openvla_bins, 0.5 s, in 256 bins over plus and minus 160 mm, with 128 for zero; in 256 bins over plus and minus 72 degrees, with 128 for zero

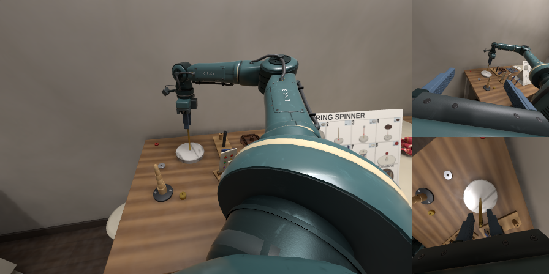R -79 -56 617, 0 82 57, 11 -57 82, 28. L -422 68 24, 33 -42 85, 94 22 -26, 110. Base. Head -55 35. Camera 1336, 0 -82 -57

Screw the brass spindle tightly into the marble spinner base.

128 128 128 128 42 69 65 128 128 128 128 128 128 255 128 128 128 128 128
